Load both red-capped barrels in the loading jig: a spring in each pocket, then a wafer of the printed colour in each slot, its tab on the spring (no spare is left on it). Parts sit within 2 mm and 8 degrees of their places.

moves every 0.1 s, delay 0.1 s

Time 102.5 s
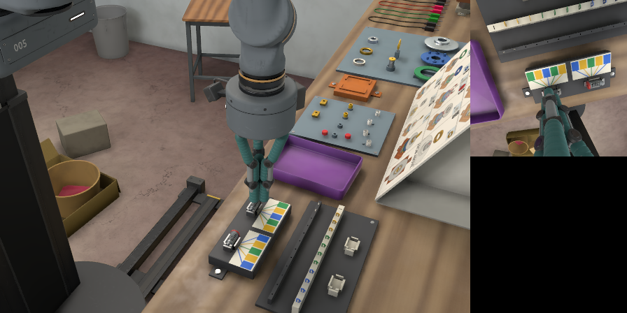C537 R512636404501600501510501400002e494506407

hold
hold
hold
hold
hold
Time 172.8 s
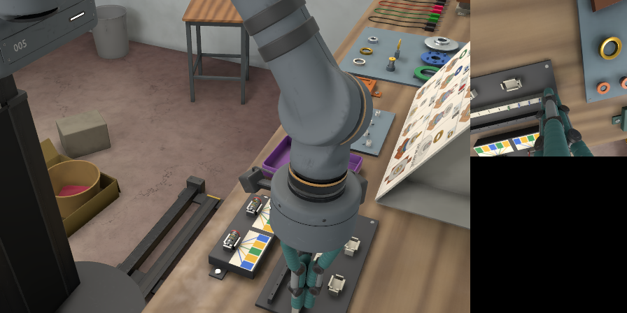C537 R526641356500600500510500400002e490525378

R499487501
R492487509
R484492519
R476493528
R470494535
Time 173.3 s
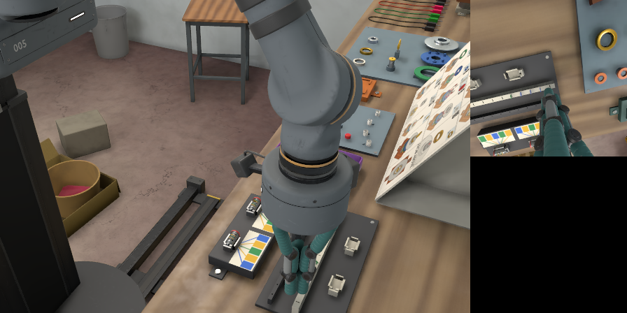C537 R523636360501600499509499400002e489518381

R467495539
R467497538
R472498532
R479500525
R487501516
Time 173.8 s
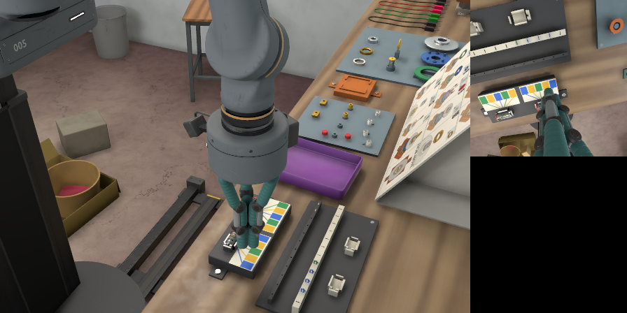C537 R506634378501600499509499400002e486505389

R493502508
R497503502
R499505500
R500504500
R500503500
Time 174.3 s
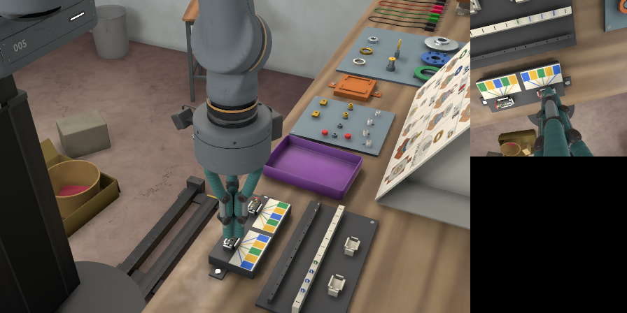C537 R502635382500600500509500400002e486505390

hold
hold
hold
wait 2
R500500500500498500500
R500500500500496500500
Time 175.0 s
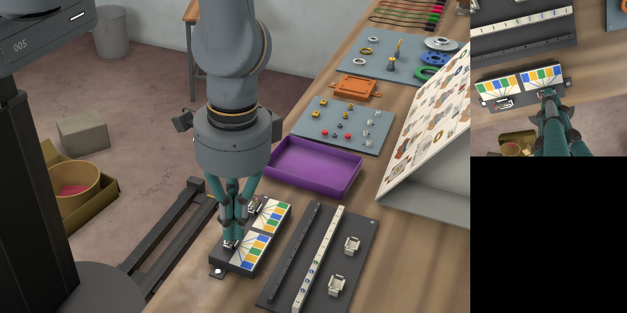C537 R502636382500600500511500401002e487506390

R500502500
R500503500
R500503500
hold
R500500500
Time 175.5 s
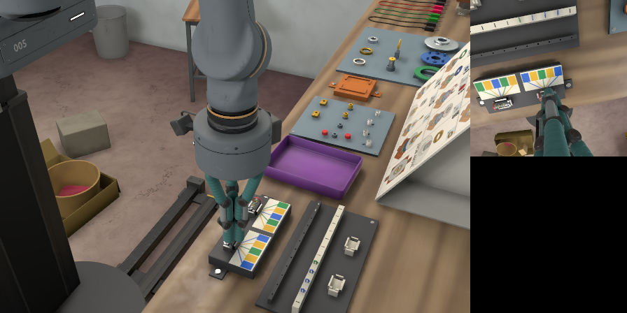C537 R502637382500600500513500401002e487507390

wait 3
R500501500
R499502500
R500503500
hold
hold
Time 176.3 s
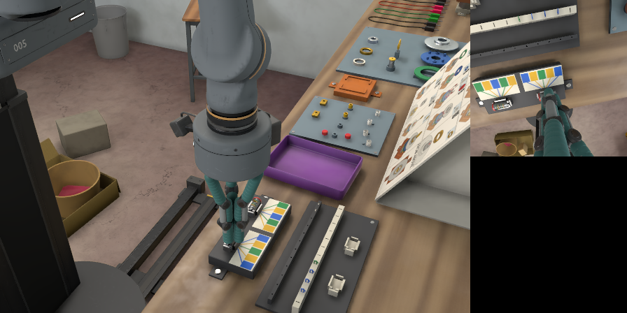C537 R502638382500600500513500401002e487507389

hold
R500500500500500500510
hold
R500500500500500500504
hold
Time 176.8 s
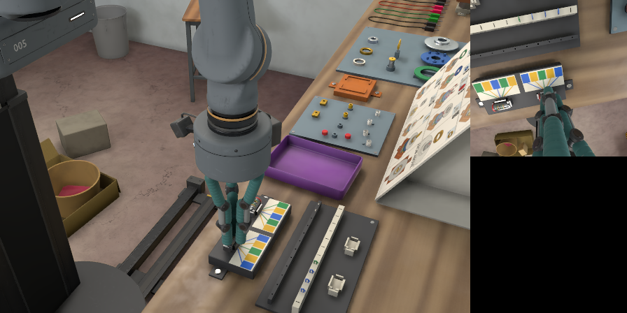C537 R502638382500600500513500401012e487507389

hold
hold
hold
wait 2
R500496500
R501493499
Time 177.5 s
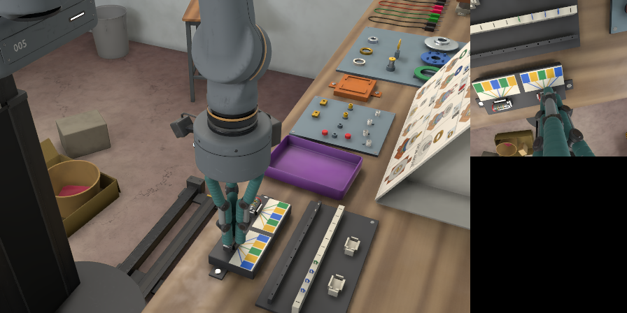C537 R502638382500600500513500401007e487507389

R508494493
R517497485500501500500
R526499476
R533501470500501500500
R535503468500501500500
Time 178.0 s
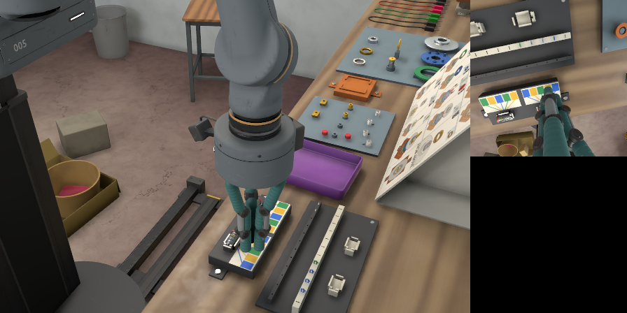C537 R511635375500600500512500401007e487508388

R535504469500501499500
R531505473
R524505478499501499500
R515503487
R508502494
